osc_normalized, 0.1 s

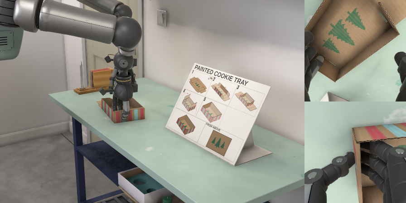R 497 -82 25, 1 9 -100, 10 99 9, 0, tips 0 -7 141, 23 10 146, 0 10 146, -23 10 146. L 560 39 101, -7 -5 -100, 83 55 -9, 117, tips 0 70 146, 23 -66 147, 0 -66 147, -23 -67 147. Base. Camera -143 -1538 628, 44 84 -32, 88 -47 0

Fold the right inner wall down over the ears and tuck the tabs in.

[0.000, 0.000, 0.000, 0.000, 0.000, 0.000, 1.00, 0.000, 0.000, 0.000, 0.000, 0.000, 0.000, 0.000, 0.000, 0.000, 0.000, 0.000, 0.000, 0.020, -0.009, 0.004, -0.008, 0.011, 0.111, -0.77, 0.000, -0.008, 0.001, 0.000, 0.009, 0.000, 0.000, 0.013, 0.001, 0.000, 0.012, 0.001, 0.000, 0.000, 0.000]
